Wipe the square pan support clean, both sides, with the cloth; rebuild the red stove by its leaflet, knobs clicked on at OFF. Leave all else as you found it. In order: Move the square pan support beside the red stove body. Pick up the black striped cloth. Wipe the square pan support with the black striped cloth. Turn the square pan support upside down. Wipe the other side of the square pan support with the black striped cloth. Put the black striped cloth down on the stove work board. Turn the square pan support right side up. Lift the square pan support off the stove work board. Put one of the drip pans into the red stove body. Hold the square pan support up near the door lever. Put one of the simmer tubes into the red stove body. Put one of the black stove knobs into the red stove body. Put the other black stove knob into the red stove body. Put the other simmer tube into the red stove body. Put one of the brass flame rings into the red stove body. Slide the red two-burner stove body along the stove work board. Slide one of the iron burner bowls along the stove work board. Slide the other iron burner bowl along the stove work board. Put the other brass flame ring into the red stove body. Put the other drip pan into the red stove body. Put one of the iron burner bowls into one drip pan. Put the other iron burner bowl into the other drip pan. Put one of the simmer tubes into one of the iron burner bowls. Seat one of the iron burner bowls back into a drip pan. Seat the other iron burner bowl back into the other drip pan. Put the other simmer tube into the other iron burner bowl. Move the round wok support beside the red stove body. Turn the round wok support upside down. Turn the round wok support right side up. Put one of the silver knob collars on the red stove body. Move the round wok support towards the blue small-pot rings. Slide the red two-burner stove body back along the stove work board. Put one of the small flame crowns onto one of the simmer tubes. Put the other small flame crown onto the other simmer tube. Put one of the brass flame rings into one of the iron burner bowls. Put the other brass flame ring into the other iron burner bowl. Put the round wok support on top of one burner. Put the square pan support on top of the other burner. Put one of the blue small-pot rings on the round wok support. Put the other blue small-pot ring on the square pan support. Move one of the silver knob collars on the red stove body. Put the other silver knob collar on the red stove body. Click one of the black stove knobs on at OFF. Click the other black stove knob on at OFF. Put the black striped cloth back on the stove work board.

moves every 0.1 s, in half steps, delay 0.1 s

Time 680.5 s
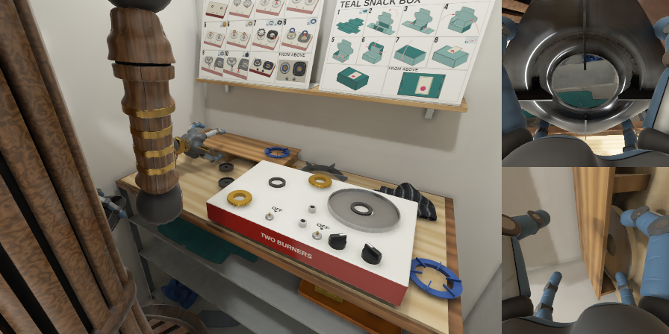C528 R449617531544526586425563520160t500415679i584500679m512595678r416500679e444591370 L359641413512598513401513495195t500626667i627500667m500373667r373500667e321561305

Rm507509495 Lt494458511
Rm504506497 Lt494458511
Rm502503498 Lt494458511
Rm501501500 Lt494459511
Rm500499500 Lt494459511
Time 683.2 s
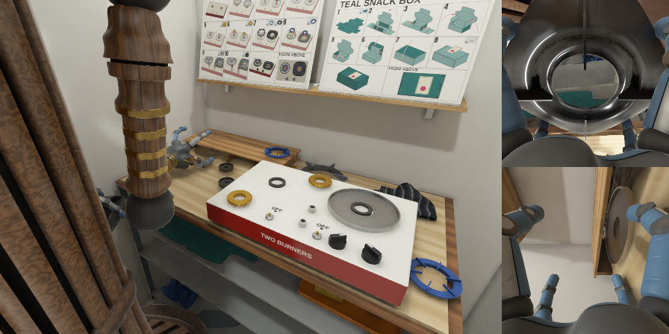C528 R434618523541498591436571530170t500405679i594500679m500595679r406500679e441591365 L358641413512598513401513495195t500626667i627500667m500373667r373500667e321561305

R496504497 Lt494458511
Lt494458511
Lt494458511r563499512
Lt494458511
Lt494458511
Lt494458511r562499512
R501498497 Lt494458511
R501492497 L502492499t494458511
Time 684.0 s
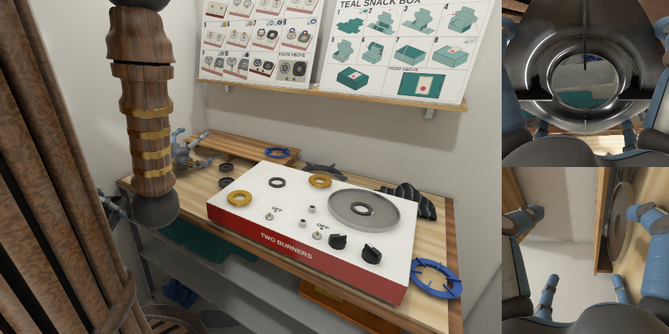C528 R433619522540495591437571532170t500405679i594500679m500595679r406500679e443591367 L358641413512598513401513495195t500626667i627500667m500373667r373500667e321561305

R501482497e498484501 L502480499t494458511r563499512e500484500
R502468499e502466504 L501466497t494458511e500466500
R502458499e501456502 L499456498t494458511e500456500
R501448497e495456496 L499448498t494459511r562499512e499456498
R501446497e495458494 L502444499t494459511e499456498
